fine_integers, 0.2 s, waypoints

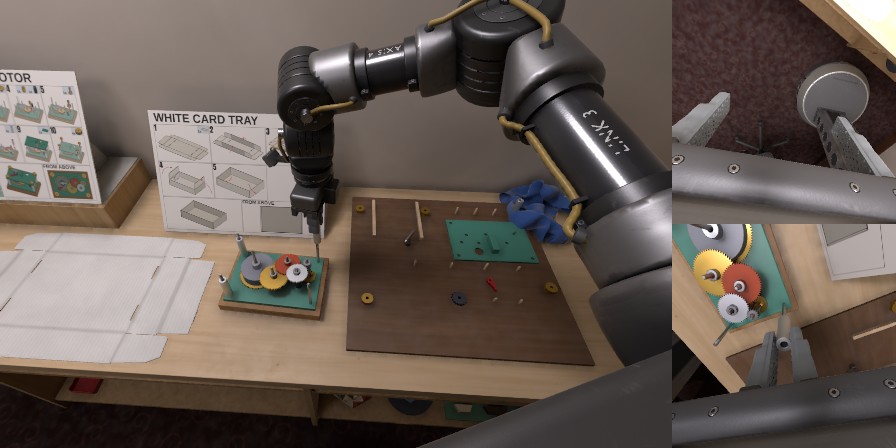R 552 -110 168, -1 0 -100, 85 -52 0, 15. L 295 459 312, 0 0 -100, 0 -100 0, 110. Base. Head -17 48. Camera 126 -23 652, 64 -19 -75, -29 -96 0
55198,-10958,16756,-27378,-15354,73,1456,29538,45863,31156,31412,6,-2,11000,0,0,0,-2945,8420

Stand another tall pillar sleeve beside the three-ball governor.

55210,-10930,16386,-27376,-15356,70,0,29528,45850,31164,31414,5,1,11000,-2,0,3,-2955,8423
